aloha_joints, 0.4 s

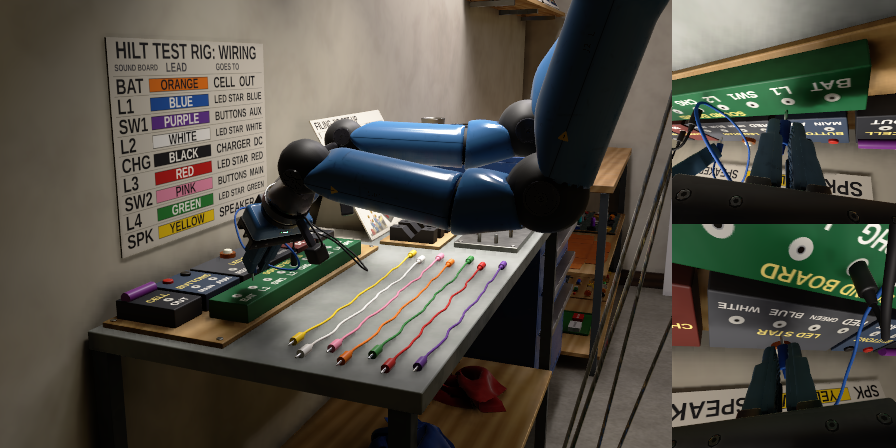R joints -12 25 67 15 -53 -22, 703 -31 938, 58 34 -74, -50 86 0, 11. L joints 1 8 91 23 -64 -35, 616 149 936, 58 -34 -74, 50 87 0, 11. Torso joints 776. Base. Camera 43 1092 1236, 41 -89 -22, -91 -42 -1
[0.021, 0.141, 1.595, 0.400, -1.112, -0.605, 0.12, -0.217, 0.437, 1.176, 0.259, -0.921, -0.393, 0.12, 0.776, 0.000, 0.000, 0.000]

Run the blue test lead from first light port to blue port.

[0.021, 0.140, 1.581, 0.401, -1.098, -0.614, 0.00, -0.221, 0.435, 1.157, 0.258, -0.895, -0.391, 0.00, 0.776, 0.000, 0.000, 0.000]
